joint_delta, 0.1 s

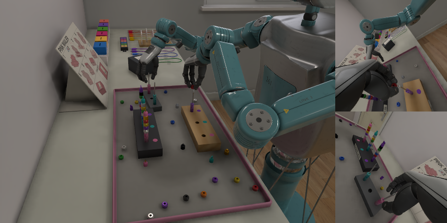R joints 60 46 -29 102 62 -83 4, 582 -267 104, 0 0 -100, 87 50 0, 27, tips 15 26 124, 24 68 125, 6 68 125. L joints 82 9 -59 110 62 -88 22, 440 -75 155, 0 0 -100, -42 91 0, 8, tips 15 -35 123, 24 -56 125, 6 -58 124. Torso joints 204. Base. Camera 686 693 547, -17 -83 -54, -98 18 3

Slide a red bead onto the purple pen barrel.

R500500500500500500500499t500500500i500499500m500499500 L498498497504496500505492t501491497i499506498m500503499
